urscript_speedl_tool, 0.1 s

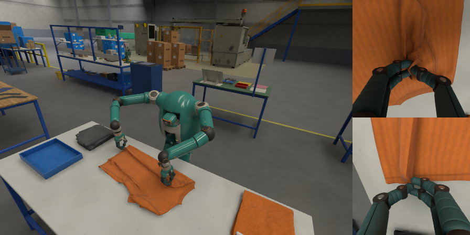R -404 876 1147, 13 98 16, -57 21 -80, 0, tips 0 -3 141, 12 7 145, -12 1 143. L -4 873 794, 15 98 13, 76 -20 62, 0, tips 0 7 142, 12 -7 144, -12 -7 145. Base. Camera 909, 2 45 89, 100 -5 0

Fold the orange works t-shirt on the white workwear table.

speedl(in_tool([0.000, 0.000, 0.000, 0.00, 0.00, 0.00]), a=5) # right
rq_move(204) # right
set_thumb([0.000, -0.108, 0.025]) # right
set_index([0.000, 0.096, 0.020]) # right
set_middle([0.000, 0.078, 0.017]) # right
speedl(in_tool([0.000, 0.000, 0.000, 0.00, 0.00, 0.00]), a=5) # left
rq_move(203) # left
set_thumb([0.000, 0.107, 0.025]) # left
set_index([0.000, -0.087, 0.016]) # left
set_middle([0.000, -0.097, 0.014]) # left
set_base([0.000, 0.000, 0.00])
